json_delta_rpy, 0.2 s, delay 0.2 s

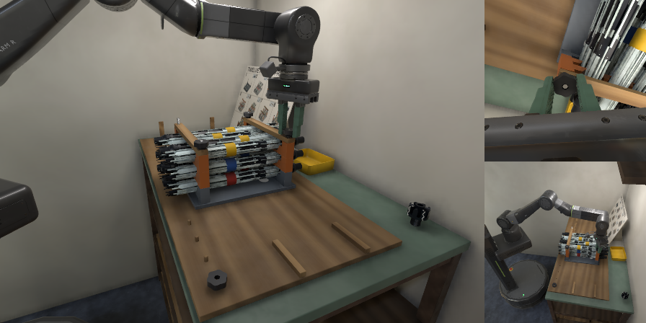R 486 -607 169, 0 0 -100, 36 93 0, 30. Base. Camera -151 -734 343, 87 34 -37, 37 -93 1

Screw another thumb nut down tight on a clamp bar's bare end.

{"arm": {"grip": 0.36}}
